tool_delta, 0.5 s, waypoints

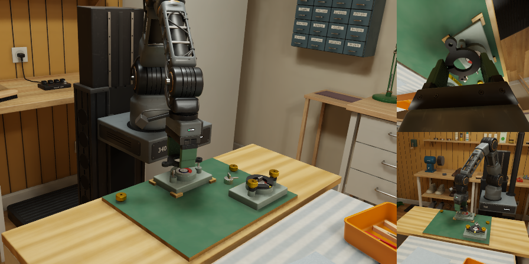R -18 385 899, 0 100 0, -43 0 90, 66. Base. Camera 482, 2 33 94, 100 -6 0

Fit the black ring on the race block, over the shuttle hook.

R478525512499500460497 B500500500
